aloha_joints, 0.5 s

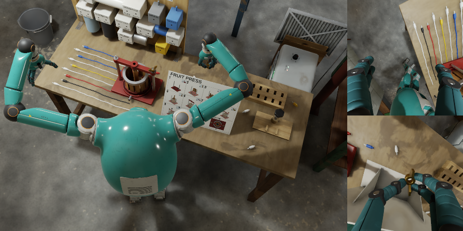R joints 112 97 -79 105 -72 100 -64, 419 -393 238, 0 -5 -100, 13 -99 5, 8, tips 0 -5 144, 12 25 147, -12 16 146. L joints 106 108 -63 98 -68 113 -30, 361 469 315, 1 0 -100, 64 -77 1, 126, tips 0 75 145, 12 -74 147, -12 -74 147. Torso joints 458. Base. Camera -621 -98 1771, 44 -5 -90, -7 -100 3
[1.847, 1.879, -1.096, 1.705, -1.189, 1.979, -0.516, 1.00, 0.000, 0.075, 0.145, 0.012, -0.074, 0.147, -0.012, -0.074, 0.147, 1.951, 1.687, -1.386, 1.827, -1.255, 1.744, -1.123, 0.06, 0.000, -0.005, 0.144, 0.012, 0.025, 0.147, -0.012, 0.016, 0.146, 0.458, 0.000, 0.000, 0.000]

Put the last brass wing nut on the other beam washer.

[1.849, 1.880, -1.095, 1.704, -1.188, 1.980, -0.516, 1.00, 0.000, 0.075, 0.145, 0.012, -0.074, 0.147, -0.012, -0.074, 0.147, 2.042, 1.391, -1.348, 1.754, -1.226, 1.770, -1.361, 0.00, 0.000, 0.010, 0.137, 0.012, 0.005, 0.140, -0.012, 0.007, 0.142, 0.457, 0.000, 0.000, 0.000]
